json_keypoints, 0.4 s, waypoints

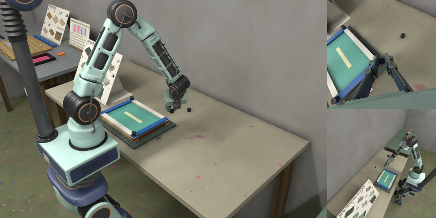R 483 8 111, 34 54 -77, 85 -53 0, 19. Base. Camera -372 -919 879, 56 65 -52, 74 -67 -4
{"arm": {"points": [441.7, -57.6, 203.3, 466.1, 18.1, 111.4, 499.3, -2.6, 111.5]}, "base": [0.0, 0.0, 0.000]}

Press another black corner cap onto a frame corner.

{"arm": {"points": [426.9, -30.4, 183.8, 456.6, 41.5, 91.9, 474.0, 31.6, 91.9]}, "base": [0.0, 0.1, 0.000]}
